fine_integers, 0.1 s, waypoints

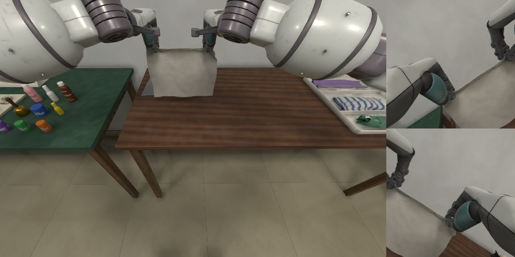R 846 -55 1106, 51 7 -86, 85 10 51, 0, tips 22 49 153, 31 63 155, 6 59 154. L 844 147 1108, 51 -5 -86, -85 9 -51, 0, tips 21 -46 153, 26 -61 154, 6 -58 153. Base. Head 0 49. Camera 233 0 1321, 66 0 -75, 0 -100 0
84619,-5527,110566,18146,20448,5757,0,2198,4923,15314,3055,6349,15507,625,5922,15420,84380,14728,110826,-18272,20218,-5581,0,2077,-4600,15294,2586,-6095,15401,578,-5792,15323,0,0,0,25,8489

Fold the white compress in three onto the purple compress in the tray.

84548,-5557,110516,18098,20406,5838,41,2247,5936,14994,2955,5480,15185,652,5638,15284,84379,14751,110828,-18218,20154,-5628,0,2353,-6935,14474,2907,-4415,14734,642,-5298,15075,-82,-5323,2,37,8479
